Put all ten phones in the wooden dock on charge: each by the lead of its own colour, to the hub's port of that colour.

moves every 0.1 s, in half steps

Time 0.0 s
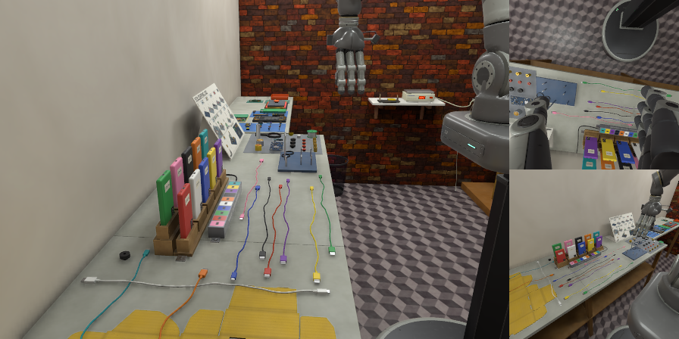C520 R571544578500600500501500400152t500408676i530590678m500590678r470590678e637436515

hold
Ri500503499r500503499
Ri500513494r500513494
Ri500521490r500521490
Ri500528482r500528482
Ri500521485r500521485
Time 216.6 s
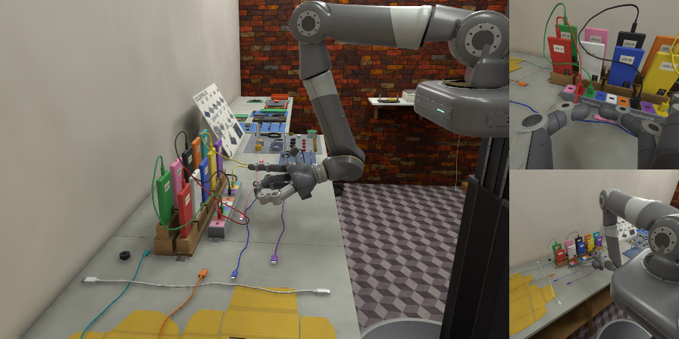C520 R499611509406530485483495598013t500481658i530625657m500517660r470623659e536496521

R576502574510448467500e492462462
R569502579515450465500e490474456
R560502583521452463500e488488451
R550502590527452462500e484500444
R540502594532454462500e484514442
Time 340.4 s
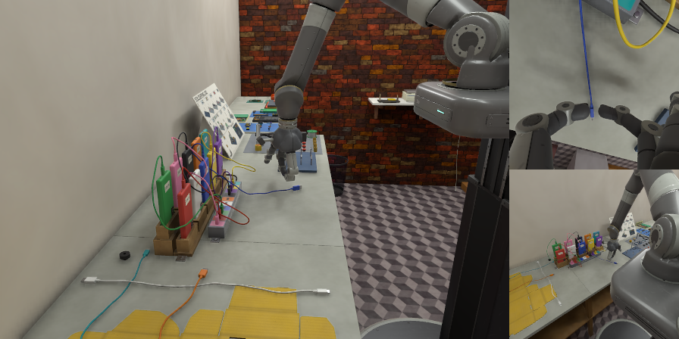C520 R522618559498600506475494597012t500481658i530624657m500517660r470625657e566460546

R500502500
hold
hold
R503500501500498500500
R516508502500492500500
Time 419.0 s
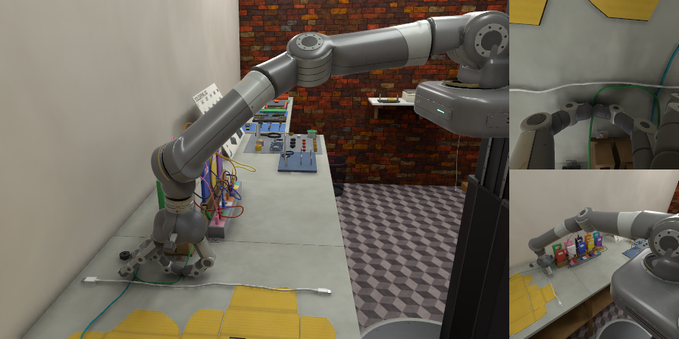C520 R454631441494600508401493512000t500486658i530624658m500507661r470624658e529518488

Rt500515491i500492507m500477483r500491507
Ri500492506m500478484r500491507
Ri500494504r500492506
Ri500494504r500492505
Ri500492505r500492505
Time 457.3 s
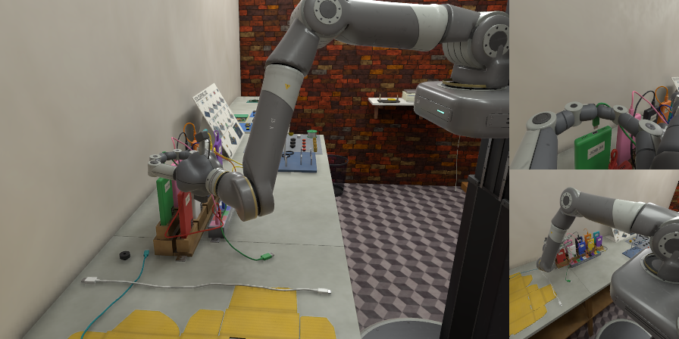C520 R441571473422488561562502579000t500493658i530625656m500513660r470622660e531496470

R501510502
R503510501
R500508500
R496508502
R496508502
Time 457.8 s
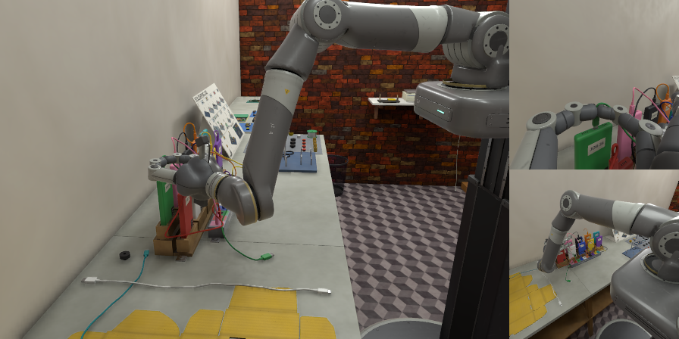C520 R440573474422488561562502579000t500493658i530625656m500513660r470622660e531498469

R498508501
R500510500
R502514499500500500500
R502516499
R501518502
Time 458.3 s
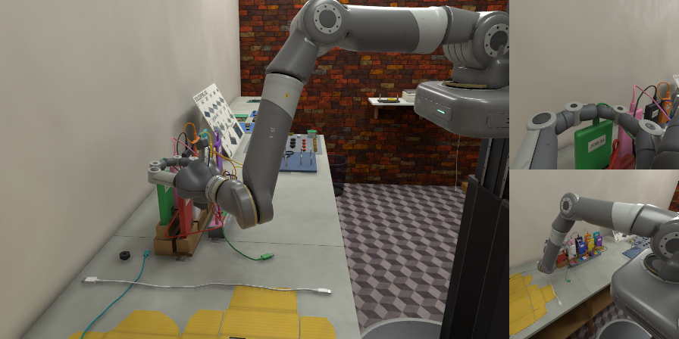C520 R440575474422488561562502579000t500493658i530625656m500513660r470622660e531500469

R501516502
R503518501
R503518501i500500501r500504496
hold
Ri500501500r500505496
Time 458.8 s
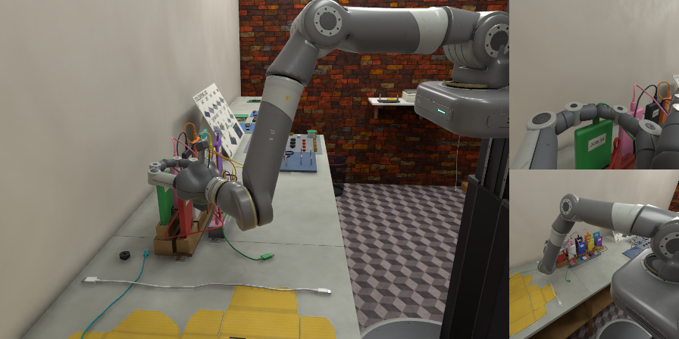C520 R440576473422487561562502579000t500493658i530626656m500513660r470623659e531501468

hold
Rt500496499i500499501m500499500r500502498
Rt500485501m500504500
Rt500483500m500505500
Rt500484500
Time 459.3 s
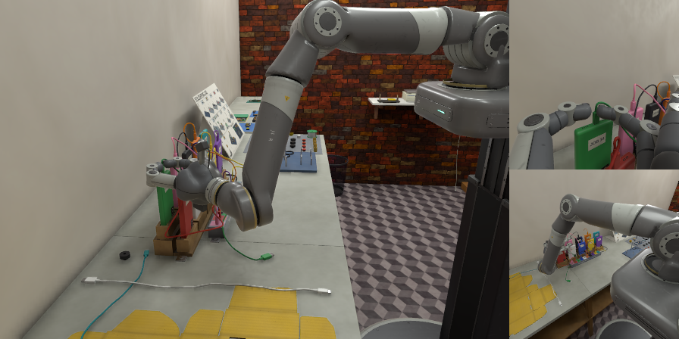C520 R440576473422487561562502579010t500481658i530625657m500515659r470625656e531501468

Rt500496500m500505501
Rt500502500
Rm500504501
hold
R503512503m500504501
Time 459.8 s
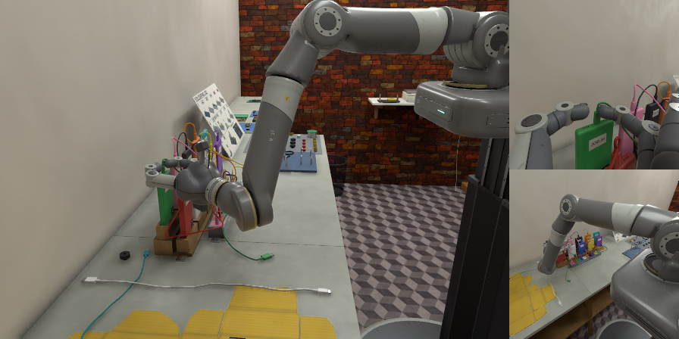C520 R440576473422487561561502579013t500480658i530625657m500517659r470625657e531501468

R510508498
R518506490m500504502
R531498480m500503502
R546486471m500501501e504478485
R565468468m500498500e509456485
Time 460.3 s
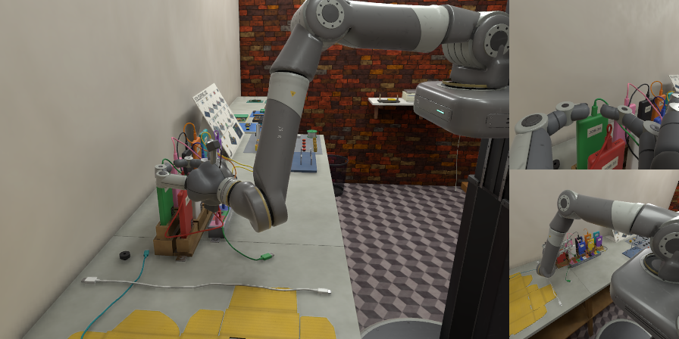C520 R448574469422488561561502579016t500481658i530625657m500520661r470625657e531498466

R579460470499500498500m500497499
R591462474494500492500
R597470478488500481500m500498499e522412499
R595484483478500470500e519412529
R590500485472500460500e517418556
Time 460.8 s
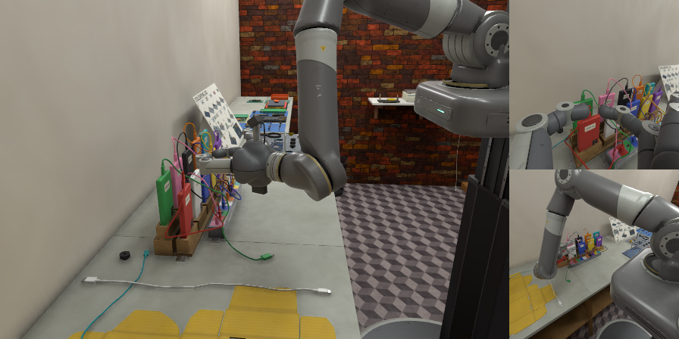C520 R474567462420510560560501580013t500481658i530625657m500517660r470625657e536476466

R582510482469500454500e516430572
R575518481469500453500e515442585
R566524482468500451500e514458592
R563530484467498449500e513472597
R558538484467498449500e509488603
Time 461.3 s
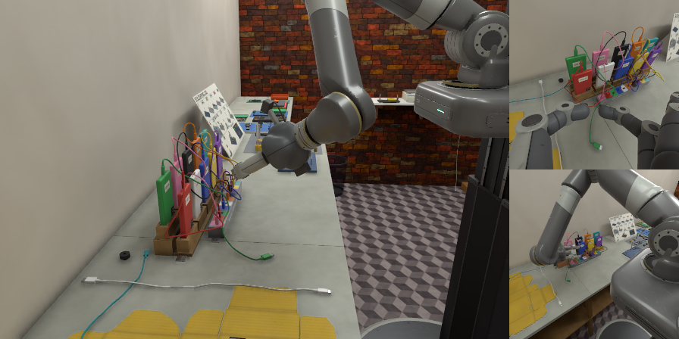C520 R493575457436560548559497581013t500481658i530625657m500517660r470625657e540462489

R554544483466498447500e508506603
R547550482465500445500e503528608
R545558483465500445500e498552607
R541564484464500446500e498570601
R539568483464500446500e497586595
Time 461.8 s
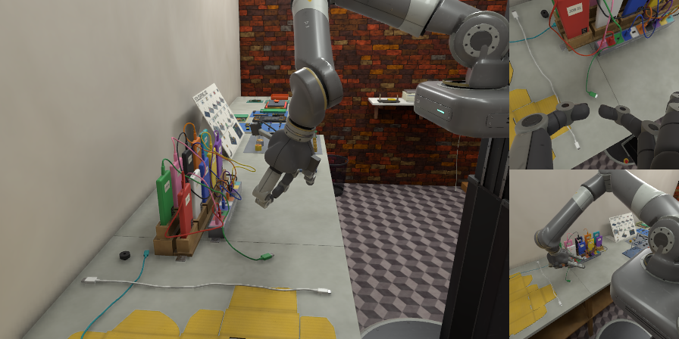C520 R507592452476594524557494582013t500481658i530625657m500517660r470625657e540472515

R530574485468500451500e495602579
R523582488472500460500
R516580491479502472500
R511570495488502483500e495568513
R506550498495500493500e496550506
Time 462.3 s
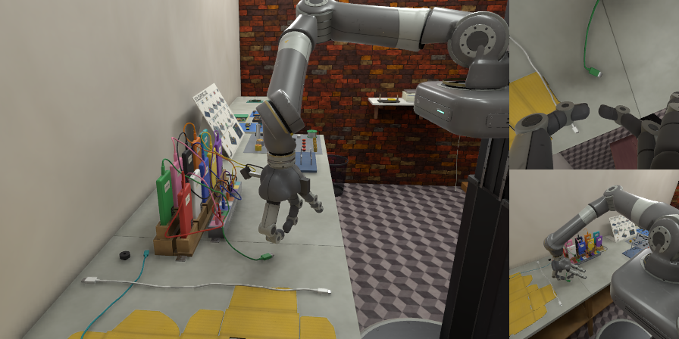C520 R512612449505600506556492583013t500481658i530625657m500517660r470625657e538495527

R502530499
R501514502
hold
R500500500
hold
Rt500497500m500503500
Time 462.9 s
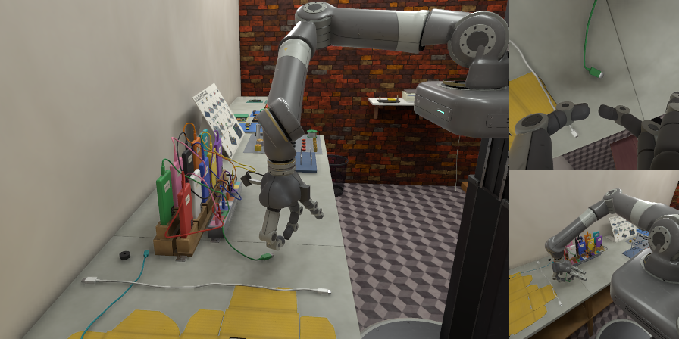C520 R513615449504600506556493583013t500481658i530625657m500517660r470625657e538499528

R498500501500494500500
R494502502500488500500t500497500m500503500
R489504505500480500500
R484506509500468500500e501518508
R481508511500458500500e505524511
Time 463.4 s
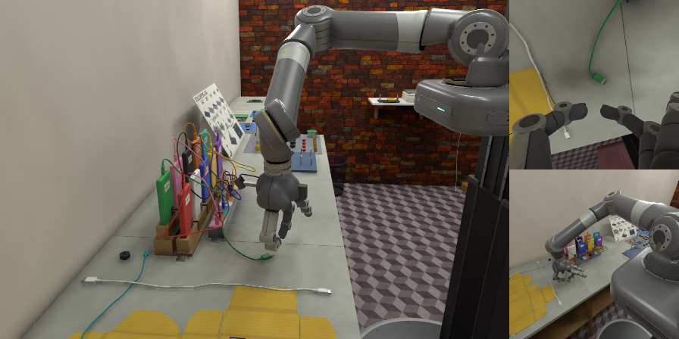C520 R510616451503600506537493592019t500478658i530625657m500520660r470625657e538501528

R477510512500450500500e503524507
R475510513500446500500e506526513
R473506514501446502500
R478510514500452500500
R481508511498460501500
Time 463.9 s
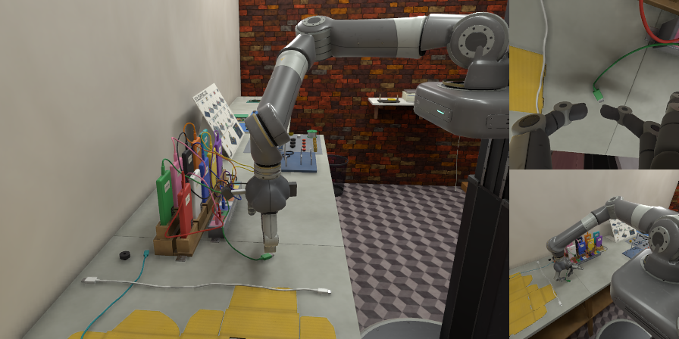C520 R503619454500600507490493599019t500477658i530625657m500520660r470625657e539508531

R485506506498472501500
R493504503501482502500
R496502502501492502500
R498500501500498500500e504512505
hold
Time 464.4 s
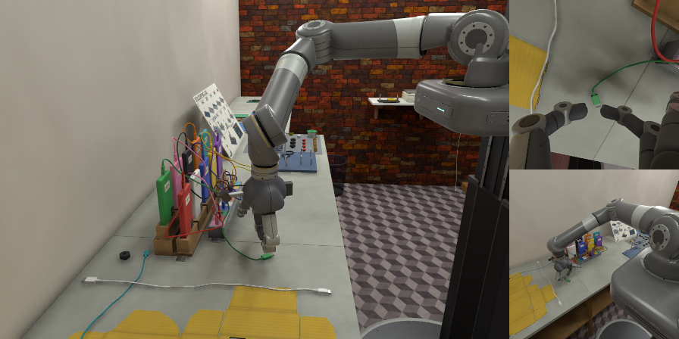C520 R501619455499600507478493597019t500477658i530625657m500520660r470625657e540510532

hold
hold
hold
R496510500
R489524500
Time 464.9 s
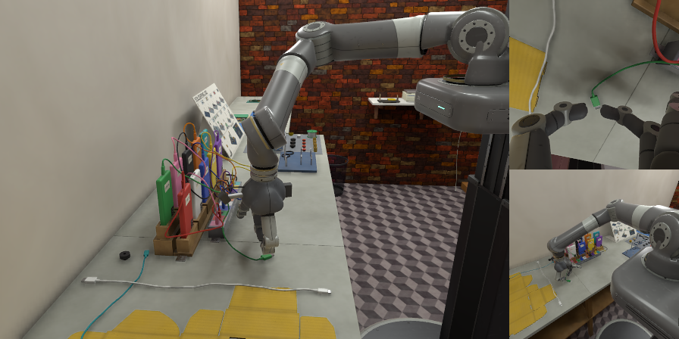C520 R500621455499600507478493597019t500477658i530625657m500520660r470625657e540511532

R487536499
R485540500501502502500e498530490
R492536501e499528494
R498528501e500520496
R500518500e502514499
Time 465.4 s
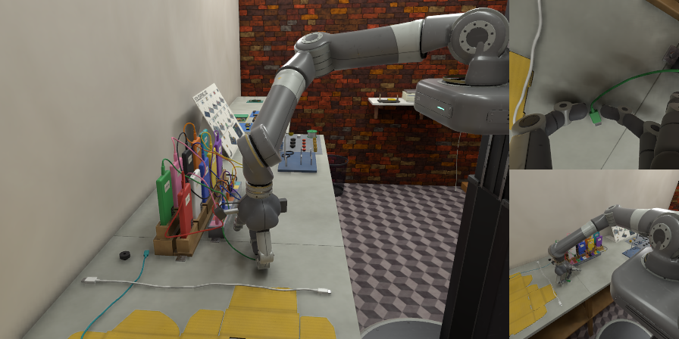C520 R498630455499600507479493597019t500477658i530625657m500520660r470625657e539518530

R500512500
hold
hold
Rt500504501m500496500
Rt500505501m500495500
R499504503m500495500
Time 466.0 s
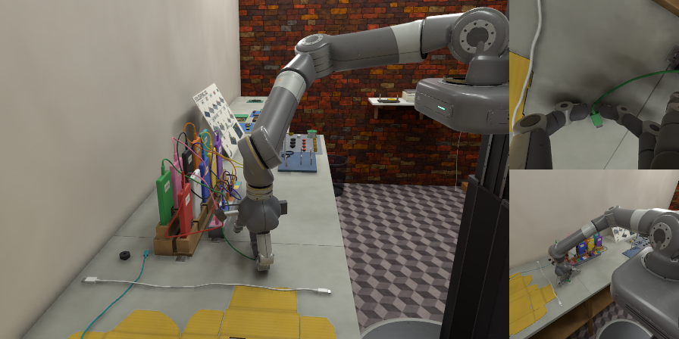C520 R498631455498600507479493597014t500480657i530625657m500518660r470625657e540519530

Rt500504501m500495500
Rt500503501m500495500
Rm500495500
Rt500503501m500495500
Rt500503500m500494499
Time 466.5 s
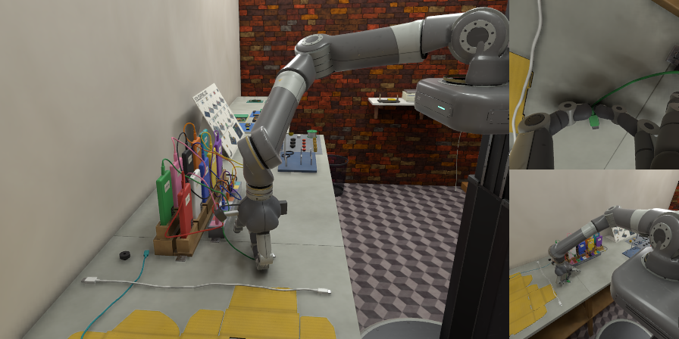C520 R498631455498600507479493597003t500485657i530625657m500511661r470625657e540519529

Rt500504500m500494499
Rm500495500
Rt500499501m500494500
Rt500501499m500495497r500499501
Rt500503498i500498502m500494496r500496504
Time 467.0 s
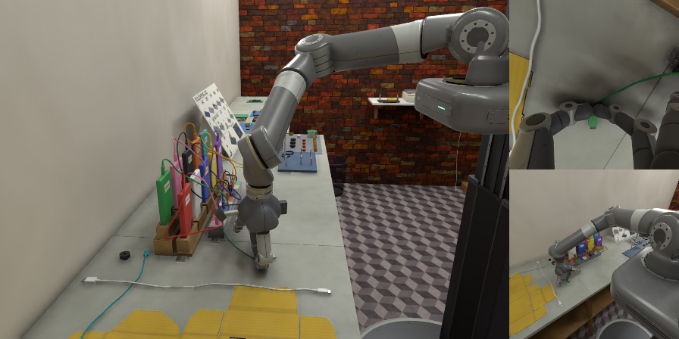C520 R498631455498600507479493597000t500485658i530625657m500507661r470625657e540519530

Ri500497503m500494496r500494505
Rt500504499i500496503r500495504
Ri500497503r500498502
Rr500497502
Ri500496503
Ri500498502r500498501
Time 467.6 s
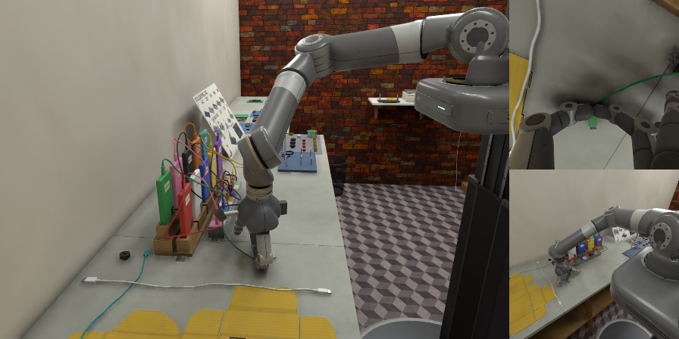C520 R498631455498600507479493597000t500486657i530619662m500507661r470617663e540519530

Rr500499501
Ri500498501
R501502502i500501499
R501496502
R501488502i500499501
R500478500
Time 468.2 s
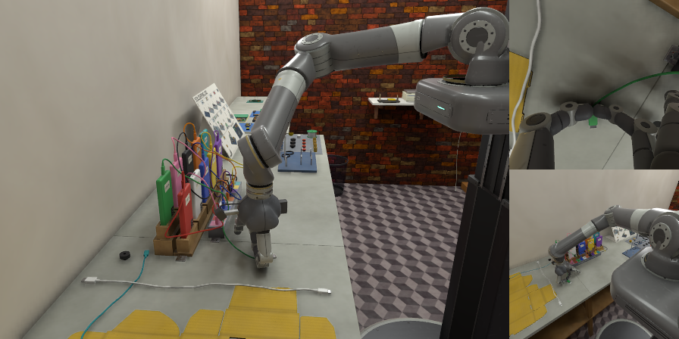C520 R498630455498600507479493597000t500486658i530619662m500507661r470616664e540518530

R500474500i500497502r500499500
R500476500r500498501
R500480500t500504498i500498501m500493496r500497502
Ri500495503r500495503
Rt500505498i500493505m500492495r500494504
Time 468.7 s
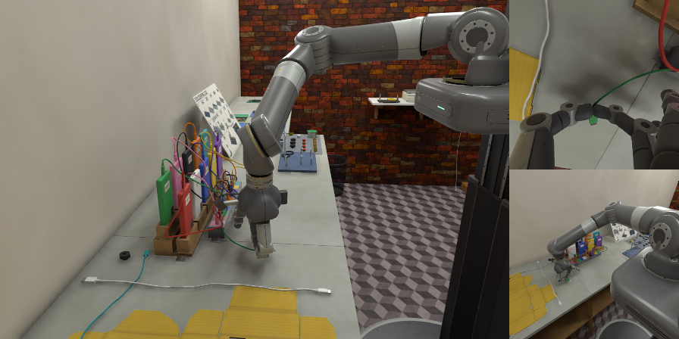C520 R498624455498600507479493597000t500486658i530614665m500507661r470613666e539514530

R500500500i500493505m500491495r500494504
Ri500493504m500492495r500494504
Rt500515495i500509494m500493496r500508495
Rt500516492i500512491r500512491
Rr500512491
